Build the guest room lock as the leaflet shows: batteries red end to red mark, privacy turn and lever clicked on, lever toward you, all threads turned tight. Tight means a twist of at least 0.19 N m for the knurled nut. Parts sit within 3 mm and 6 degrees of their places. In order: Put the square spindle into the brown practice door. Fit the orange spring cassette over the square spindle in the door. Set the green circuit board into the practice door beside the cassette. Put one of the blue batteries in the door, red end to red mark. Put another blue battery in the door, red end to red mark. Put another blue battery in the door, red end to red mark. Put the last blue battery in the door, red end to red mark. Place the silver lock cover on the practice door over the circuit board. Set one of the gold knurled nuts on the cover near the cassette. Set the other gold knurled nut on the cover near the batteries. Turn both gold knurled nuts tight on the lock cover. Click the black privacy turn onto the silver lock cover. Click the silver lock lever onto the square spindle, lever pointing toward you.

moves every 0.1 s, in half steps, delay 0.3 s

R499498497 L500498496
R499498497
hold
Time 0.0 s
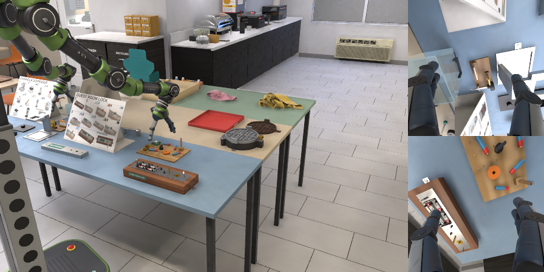C524 R445689677500600500572500569126t500425646i512574647m488574647e399602633 L275689796500600500428500431126t500575645i512426647m488426647e280609726

L499496497
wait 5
Rt500501500i500499500m500499500
R499500502502504496500t500509500i500491500m500491500 L498492499504506500500
R501504512505510491500t500512500i500488500m500488500 L496482503505512498500
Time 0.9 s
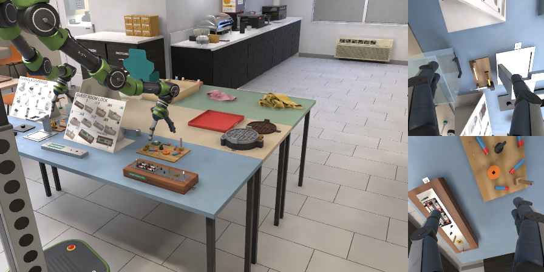C524 R445689677500600500572500569126t500425646i512574647m488574647e399602633 L275689796500600500428500431126t500575645i512426647m488426647e280609726

R502510526507522481500t500511500i500489500m500489500 L492466512503526499500
R501512541511536474500t500510499i500490499m500490499 L487448520497540501500
R497514555515554467500t500511500i500489500m500489500 L483430529497562501500
R487512565519568467500t500511500i500489500m500489500 L480418535499578502500
R472508567520578470500t500512500i500488500m500488500 L477404540499586502500
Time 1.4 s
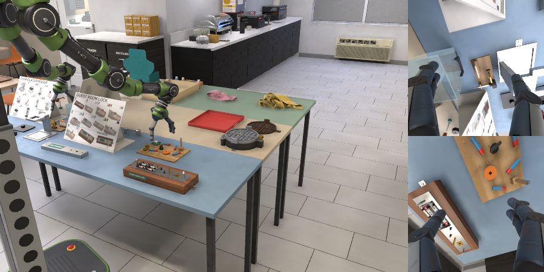C524 R445690679503600501574497567112t500435646i512564647m488564647e398603633 L275688797500600502425501434126t500575645i512426647m488426647e280610724

R457504561521586477500t500511500i500489500m500489500 L472390546501582503500
R441500553522590489500t500511500i500489500m500489500 L471384548502558501500
R426496547521592498500t500511500i500488500m500488500 L471386548
R410492544520592508500t500512500i500488500m500488500 L476400542
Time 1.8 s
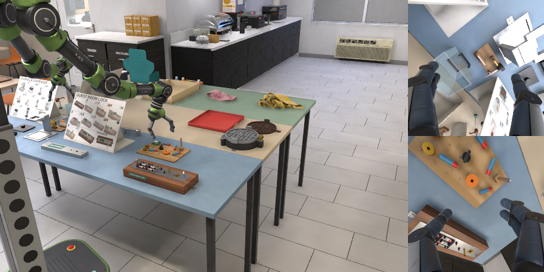C524 R444693690525597505591475533085t500448646i512550647m488550647e391608631 L271674804501600500404501471126t500575645i512426647m488426647e280611722

R397490539518592518500t500512500i500488500m500488500 L480416535
R386486538518588527500t500512500i500488500m500488500 L485440524
R383482534517584533500t500512500i500488500m500488500 L491460513
R392480530514572534500t500508498i500493499m500493499 L495478504
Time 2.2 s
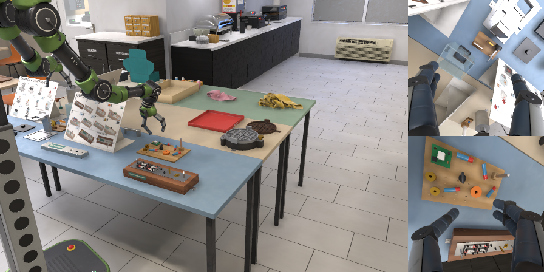C524 R433692700531595500593470479058t500462646i512537647m488537647e382615628 L266655812501600501400501496126t500575645i512426647m488426647e278608726

R407480524512558533500t500503500i500497500m500497500
R431482516509542527500t500507498i500494499m500494499
R454486510506528519500t500517494i500487496m500487496
R475492505t500503499i500497499m500497499
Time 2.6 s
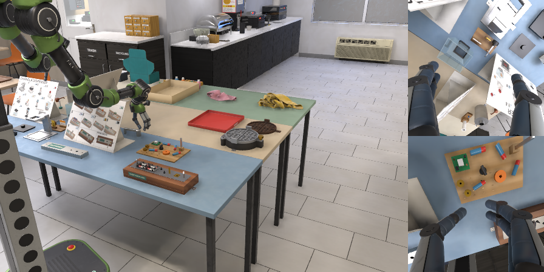C524 R413690706513599497574488434032t500475646i512524647m488524647e374620623 L264648816500600500400500496126t500575645i512426647m488426647e278605730

Rt500496502i500502501m500502501
hold
Rt500495502
hold
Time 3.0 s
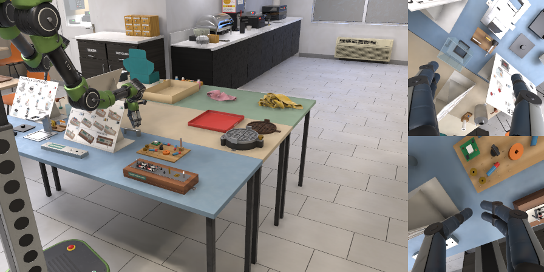C524 R403688709501600500560500420011t500487642i512515644m488515644e371622620 L264647816500600501400500496126t500575645i512426647m488426647e278605731

hold
hold
hold
R501498494 L501494494
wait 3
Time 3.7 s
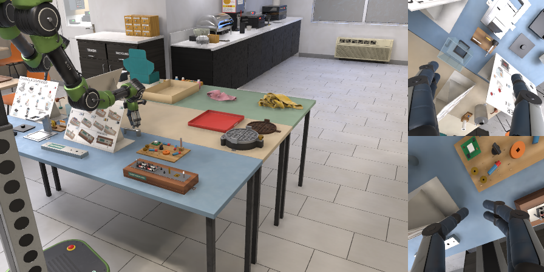C524 R403688709500600500560500420026t500478645i512521647m488521647e370622620 L264647816500600501400500496126t500575645i512426647m488426647e278605730

hold
hold
B505498498
B514493494
B524487490
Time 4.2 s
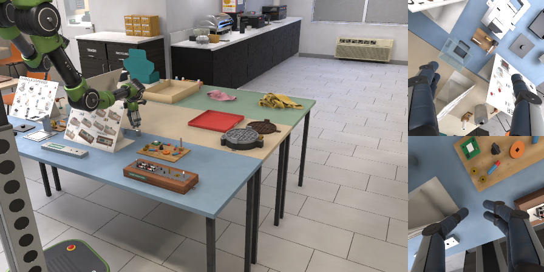C524 R403687709500600500560500420026t500478645i512521647m488521647e370622620 L264647816500600501400500496126t500575645i512426647m488426647e278605730

L510498498499500502500 B533482486
B540479483
B545476481
B548474480
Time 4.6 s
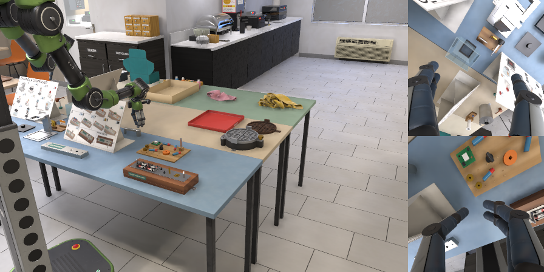C524 R412687709501600500558500419026t500478645i512521647m488521647e377622621 L275647818501600501400501498126t500575645i512426647m488426647e286605732

B548474480
B545476481
B540479483
B534482485
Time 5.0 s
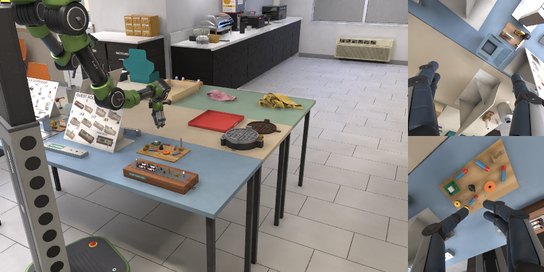C524 R440688708500600500554500416026t500478645i512521647m488521647e398622622 L311647826500600500400500504126t500575645i512426647m488426647e313605739

B525487489
B515492493
hold
hold
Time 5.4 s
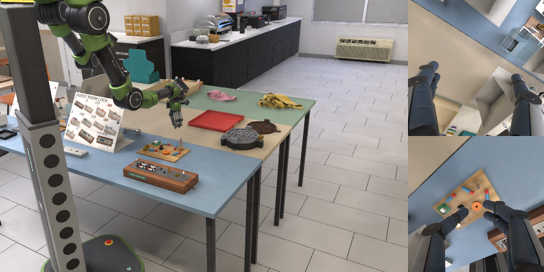C524 R463688706500600500549500413026t500478645i512521647m488521647e417622622 L339647829500600500400500509126t500575645i512426647m488426647e338605743

hold
hold
hold
hold
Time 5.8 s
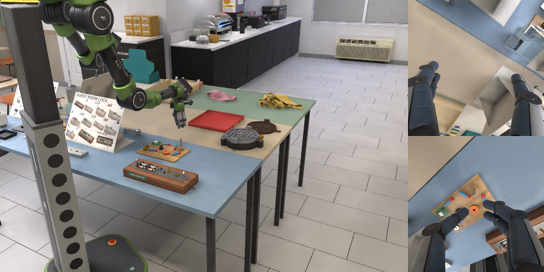C524 R465687705500600500549500413026t500478645i512521647m488521647e421622621 L342647830500600500400500510126t500575645i512426647m488426647e344605743

hold
hold
hold
hold
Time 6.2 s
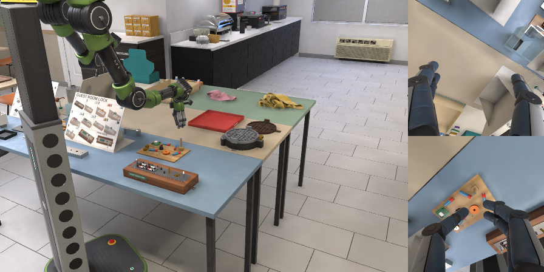C524 R466688705500600500549500413026t500478645i512521647m488521647e421622622 L343647830500600500400500510126t500575645i512426647m488426647e344605744

hold
hold
R501510498
R500524500
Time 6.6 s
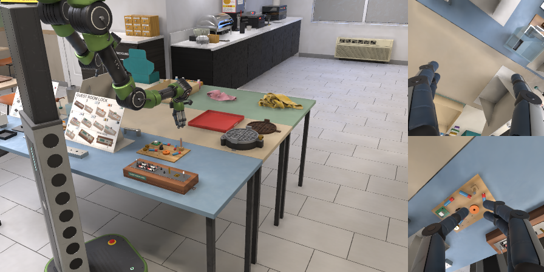C524 R465687705500600500549500413026t500478645i512521647m488521647e421622621 L342647830500600500400500510126t500575645i512426647m488426647e344605744

R499544502
R498558504
R499554502 L497498496
R500540500
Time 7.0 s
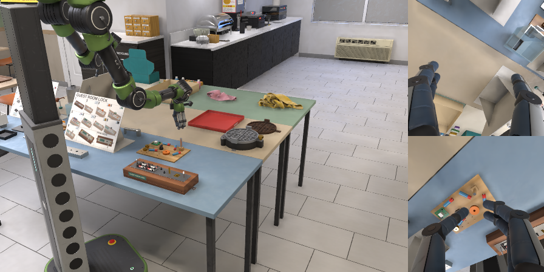C524 R465690706500600500549500413026t500478645i512521647m488521647e421622622 L343647830500600500400500510126t500575645i512426647m488426647e344605744

R501524498
R501512498
hold
R499500497
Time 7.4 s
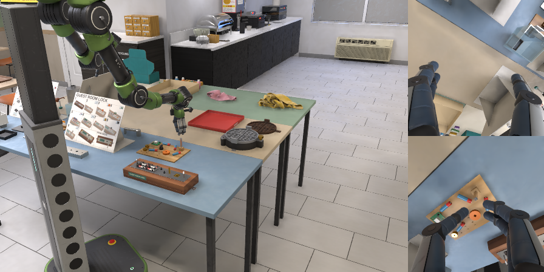C524 R465699706500600500549500413026t500478645i512521647m488521647e423620624 L342647830500600500400500510126t500575645i512426647m488426647e344605744

hold
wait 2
R499504497
R501512498
R501526498
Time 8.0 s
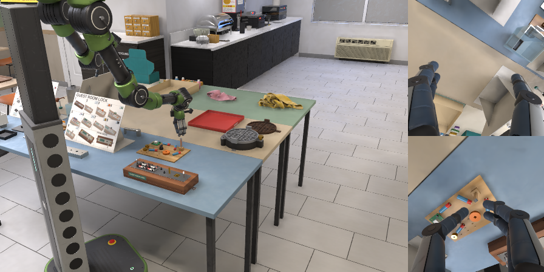C524 R465700706500600500549500413026t500478645i512521647m488521647e423620625 L342647830500600500400500510126t500575645i512426647m488426647e344605744

R501538498
R499542497
R499538497
R499530497
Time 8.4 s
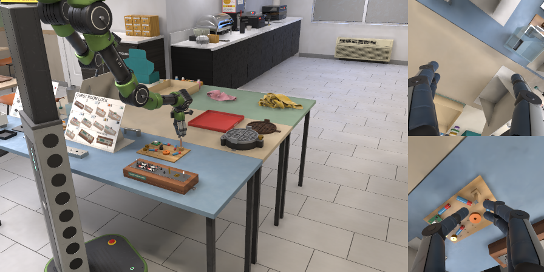C524 R466702707500600500549500413026t500478645i512521647m488521647e424620625 L342647830500600500400500510126t500575645i512426647m488426647e344605744

R499522497
hold
hold
hold
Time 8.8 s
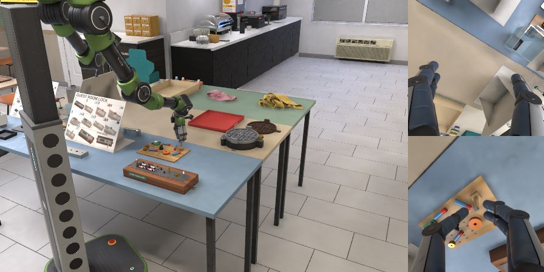C524 R466709707500600500549500413026t500478645i512521647m488521647e426618628 L342647830500600500400500510126t500575645i512426647m488426647e344605744

Rt500504500i500496500m500496500
Rt500505500i500495500m500495500
Ri500495500m500495500
Rt500505500i500495500m500495500
Rt500505500i500495500m500495500
Rt500505500i500495500m500495500
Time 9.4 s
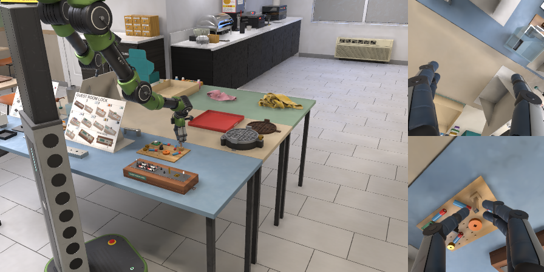C524 R466710707500600500549500413021t500481645i512518647m488518647e426617629 L342647830500600500400500510126t500575645i512426647m488426647e344605744

Rt500505500i500495500m500495500
Rt500505500i500495500m500495500
Rt500505500i500495500m500495500
Rt500505500i500494500m500494500
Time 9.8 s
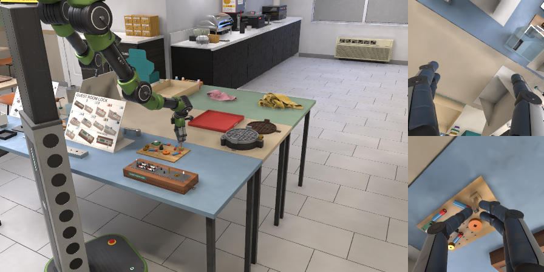C524 R466711707500600500549500413010t500486645i512513647m488513647e426617629 L342647830500600500400500510126t500575645i512426647m488426647e344605744

Rt500501499i500498499m500499499
Rt500504497i500495497m500498498
Rt500507496i500493496m500497497
Rt500508496m500496498
